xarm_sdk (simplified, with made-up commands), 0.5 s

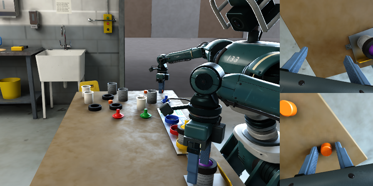R 233 -703 15, 1 0 -100, -44 -90 -1, 39. L 331 406 158, 2 3 -100, -56 -83 -3, 82. Base. Camera 509 903 490, -8 -95 -29, -100 8 1
right.set_servo_cartesian([233.0, -702.6, 14.8, -179.6, -0.3, -26.1])
right.set_gripper_position(302)
left.set_servo_cartesian([331.1, 405.6, 157.7, -178.1, 0.1, -34.3])
left.set_gripper_position(633)
base.move(0.0, 0.0, 0.0)

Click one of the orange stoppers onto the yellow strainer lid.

right.set_servo_cartesian([232.4, -702.4, 14.8, -179.6, -0.3, -26.1])
right.set_gripper_position(0)
left.set_servo_cartesian([331.0, 405.7, 157.7, -178.1, 0.1, -34.3])
base.move(-0.1, -0.1, 0.0)
